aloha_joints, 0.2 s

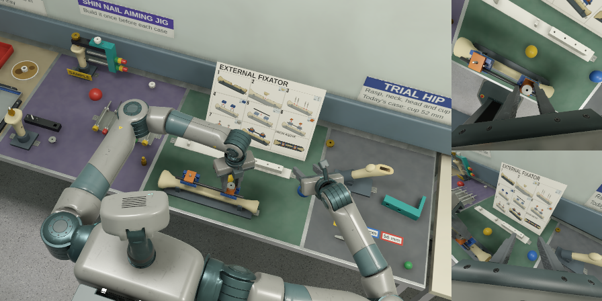R joints 36 75 -21 129 -105 62 19, 585 -352 230, 67 37 -64, 48 -88 -1, 58. L joints 90 1 -85 98 -90 96 133, 497 -122 137, 0 1 -100, 59 -81 -1, 38. Torso joints 649. Base. Camera -350 -272 1635, 54 12 -83, 29 -95 6
[1.567, 0.019, -1.475, 1.704, -1.564, 1.671, 2.314, 0.30, 0.626, 1.315, -0.364, 2.253, -1.827, 1.076, 0.332, 0.45, 0.649, 0.000, 0.000, 0.000]

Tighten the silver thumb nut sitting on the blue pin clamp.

[1.567, 0.017, -1.475, 1.701, -1.563, 1.671, 2.314, 0.00, 0.626, 1.315, -0.364, 2.253, -1.827, 1.076, 0.331, 0.45, 0.649, 0.000, 0.000, 0.000]
